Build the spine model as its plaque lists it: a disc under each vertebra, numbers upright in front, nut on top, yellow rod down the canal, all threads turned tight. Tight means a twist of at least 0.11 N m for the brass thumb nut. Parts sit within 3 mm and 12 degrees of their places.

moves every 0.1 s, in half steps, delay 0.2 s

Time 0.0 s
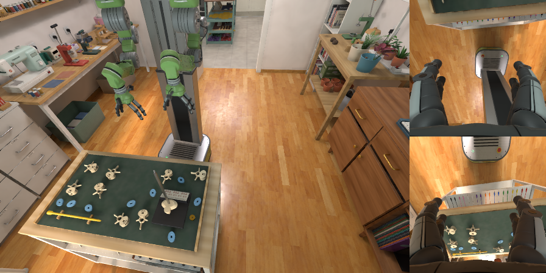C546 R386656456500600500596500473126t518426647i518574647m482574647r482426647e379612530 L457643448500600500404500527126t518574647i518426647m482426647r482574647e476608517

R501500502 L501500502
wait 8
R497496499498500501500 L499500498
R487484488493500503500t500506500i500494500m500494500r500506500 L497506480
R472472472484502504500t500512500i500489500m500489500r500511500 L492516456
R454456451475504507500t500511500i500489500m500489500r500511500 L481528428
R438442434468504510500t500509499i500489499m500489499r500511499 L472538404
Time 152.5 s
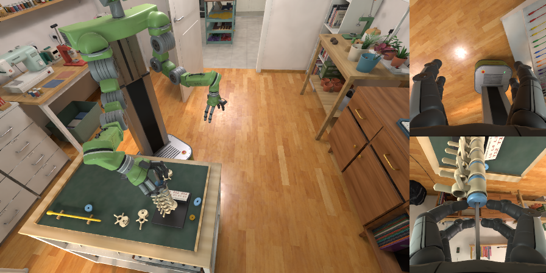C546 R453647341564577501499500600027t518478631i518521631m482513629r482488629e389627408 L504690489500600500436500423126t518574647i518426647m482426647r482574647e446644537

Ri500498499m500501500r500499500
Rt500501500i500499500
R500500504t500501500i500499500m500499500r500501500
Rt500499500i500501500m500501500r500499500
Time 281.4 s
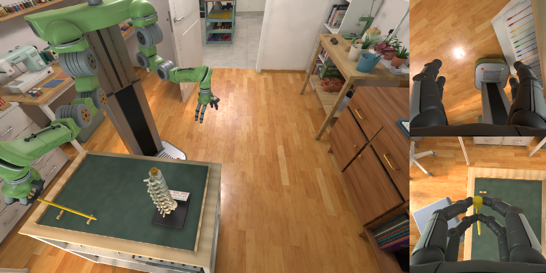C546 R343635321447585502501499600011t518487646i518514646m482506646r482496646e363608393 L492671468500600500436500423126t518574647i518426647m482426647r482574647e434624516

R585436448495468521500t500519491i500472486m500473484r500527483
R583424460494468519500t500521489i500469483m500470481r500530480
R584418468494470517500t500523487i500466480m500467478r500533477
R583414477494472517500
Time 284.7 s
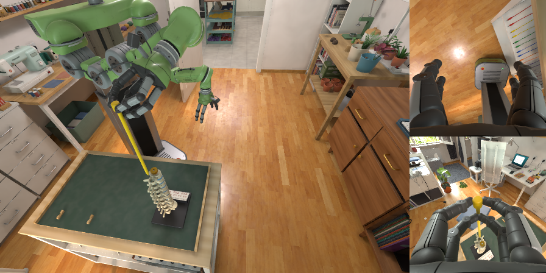C546 R448556335441542431424500565011t518486646i518514646m482506646r482496646e424561414 L493671468500600500436500423126t518574647i518426647m482426647r482574647e434625516

R496498501i499483492
Ri499483492
Rm500491496r500509495
Rm500506500r500494500
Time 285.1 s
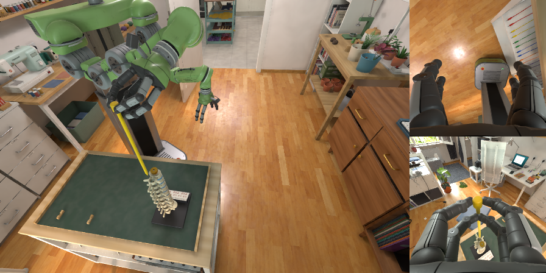C546 R448556335441542431424500566011t518486646i518514646m482506646r482495646e424561414 L493671468500600500436500423126t518574647i518426647m482426647r482574647e434625516

Ri500483493m500510502r500492501
Rm500514505r500486505
Rm500514504r500486504
Rm500515503r500485503
Rm500515503r500485503
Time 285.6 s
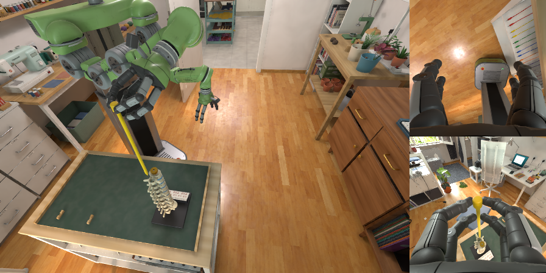C546 R448556335441542431424500566011t518486646i518514646m482517649r482485649e424561414 L493671468500600500436500423126t518574647i518426647m482426647r482574647e434625516

Rm500515502r500485502
Rm500515501r500485502
hold
hold
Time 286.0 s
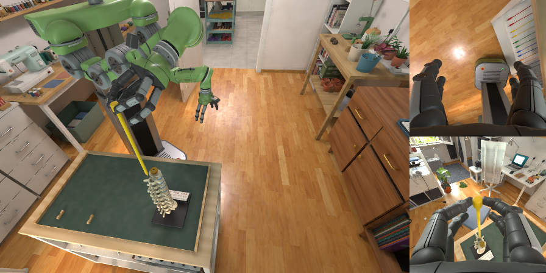C546 R448556335441542431424500566011t518486646i518514646m482536652r482466652e424561414 L493671468500600500436500423126t518574647i518426647m482426647r482574647e434625516

hold
R495506504501500497500
R495514504500500496500
R496524501500500496500
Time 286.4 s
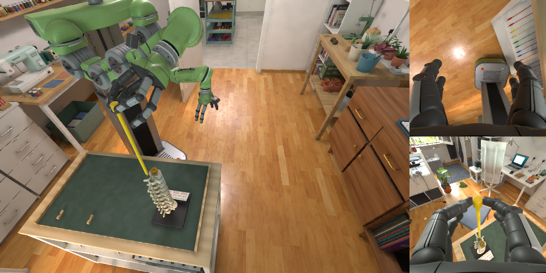C546 R448556335441542431424500566011t518486646i518514646m482542652r482460653e424562414 L493671468500600500436500423126t518574647i518426647m482426647r482574647e434625516

R496530501
R496532501
R497530503
R497530503
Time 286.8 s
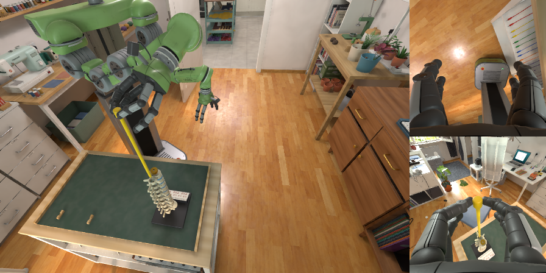C546 R448562335442544432424502565011t518486646i518514646m482542652r482460653e424568414 L493671468500600500436500423126t518574647i518426647m482426647r482574647e434625516

R497534503
R496548501e502544499
R496562501
R498574501
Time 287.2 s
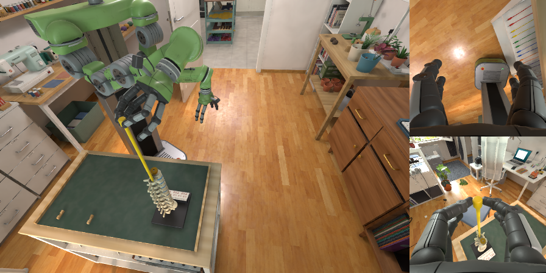C546 R448570336442544431424502565011t518486646i518514646m482542652r482460653e423576414 L493671468500600500436500423126t518574647i518426647m482426647r482574647e434625516

R498578501
R496584501
R496584501
R496582501
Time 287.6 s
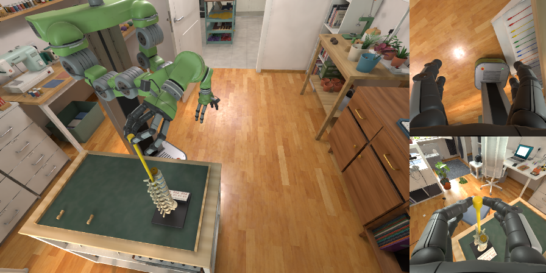C546 R448589336442544431424502565011t518486646i518514646m482542652r482460653e422589415 L493671468500600500436500423126t518574647i518426647m482426647r482574647e434625516

R496584501
R498584501
R499582503
R497578503
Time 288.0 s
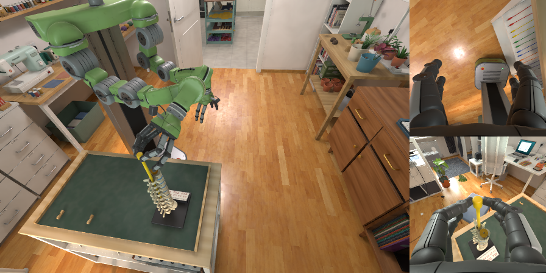C546 R448605335442544431424502565011t518486646i518514646m482542652r482460653e420600416 L493671468500600500436500423126t518574647i518426647m482426647r482574647e434625516

R496572501
R496552501
R498534501
R499516503
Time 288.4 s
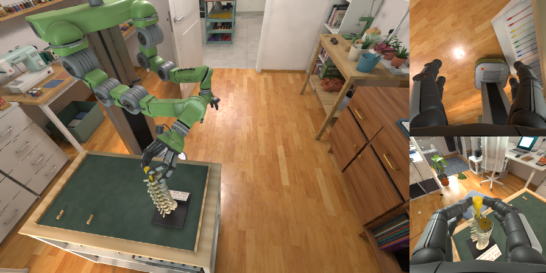C546 R448622336442544432424502566011t518486646i518514646m482542652r482460653e418607417 L493671468500600500436500423126t518574647i518426647m482426647r482574647e434625516

hold
hold
hold
hold
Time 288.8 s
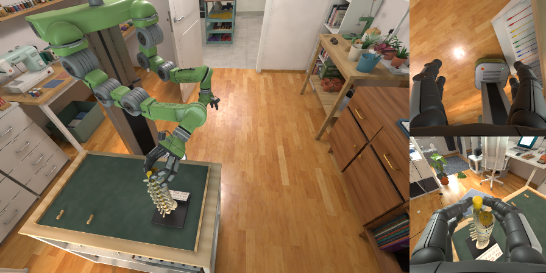C546 R448625336442544432424502566011t518486646i518514646m482542652r482460653e418608417 L493671468500600500436500423126t518574647i518426647m482426647r482574647e434625516

hold
R498498501
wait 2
R498498501
R498500501501500502500
R498506501
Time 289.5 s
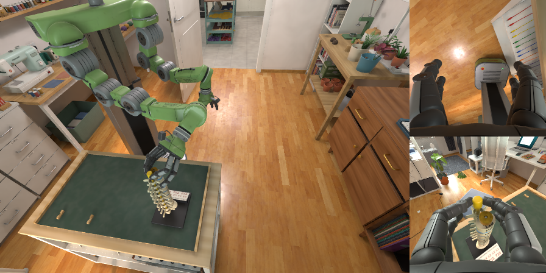C546 R448625336442544432424502566011t518486646i518514646m482542652r482460653e418608417 L493671468500600500436500423126t518574647i518426647m482426647r482574647e434625516

R498508501
hold
hold
hold
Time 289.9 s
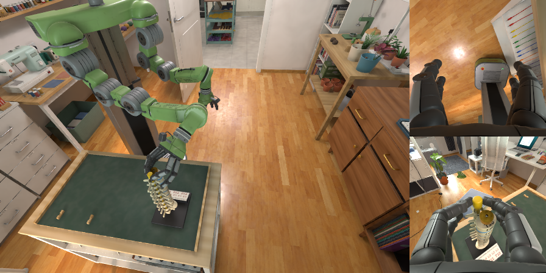C546 R448627335441543432424501566011t518486646i518514646m482542652r482460653e418608417 L493671468500600500436500423126t518574647i518426647m482426647r482574647e434625516

Rt500485500i500508500m500512498r500489498
hold
Rt500486500m500512498r500489498
Rt500483500i500510501m500512498r500489498
Rt500484500i500511501m500512497r500489497
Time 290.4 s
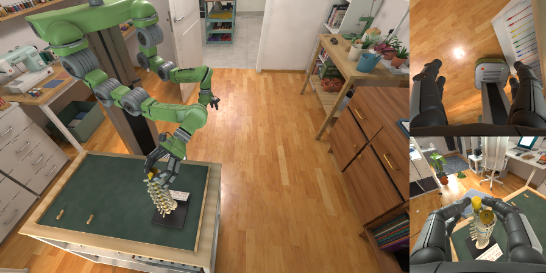C546 R448627335441543432424501566028t518474646i518519646m482551651r482452651e418608417 L493671468500600500436500423126t518574647i518426647m482426647r482574647e434625516

Rt500489500i500512501m500511497r500489497
Ri500511501r500490497
Ri500511500r500493498
Ri500509499m500501499
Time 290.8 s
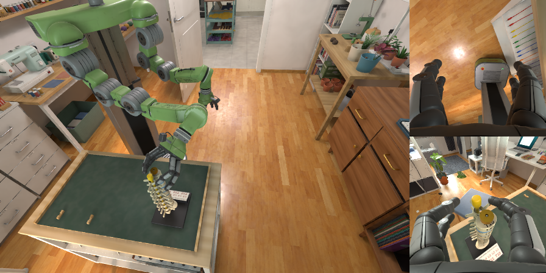C546 R448627335441543432424501566056t518459646i518531647m482564648r482440648e418608417 L493671468500600500436500423126t518574647i518426647m482426647r482574647e434625516

Ri500506499
hold
Ri500501500
R499498503
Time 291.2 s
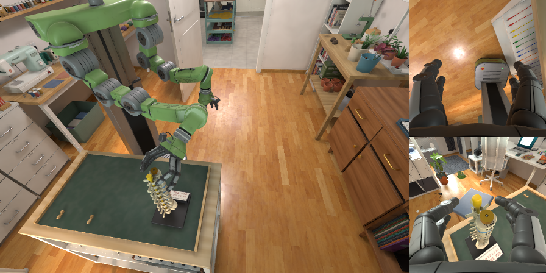C546 R448627335441543432424501566066t518459646i518541646m482565647r482435647e418608417 L493671468500600500436500423126t518574647i518426647m482426647r482574647e434625516

R508486514
R519472527
R530456540
R537442548
R533422543
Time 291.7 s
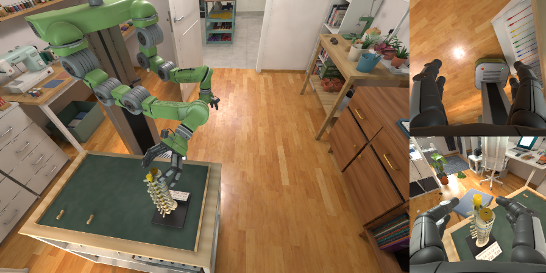C546 R451623339441543432424501565066t518459646i518541646m482565646r482435647e421604419 L493671468500600500436500423126t518574647i518426647m482426647r482574647e434625516

R523410532
R511406517
R500410506
R496428500
